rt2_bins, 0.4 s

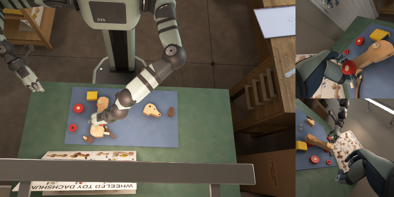R 420 -287 187, 26 22 -94, 72 60 34, 16, tips 14 19 91, 14 59 91, 5 37 62, -8 34 55. L 539 -34 104, 0 2 -100, -12 99 2, 43, tips 13 -11 104, 20 -66 106, 5 -67 105, -8 -34 50. Base. Camera 755 123 1065, -32 6 -95, -1 100 6

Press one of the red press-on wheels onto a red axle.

0 128 128 128 128 128 128 202 128 128 128 128 128 128 128 128 128 128 128 128 148 101 124 128 128 128 166 128 128 128 128 128 128 128 128 128 128 128 127 128 128 128
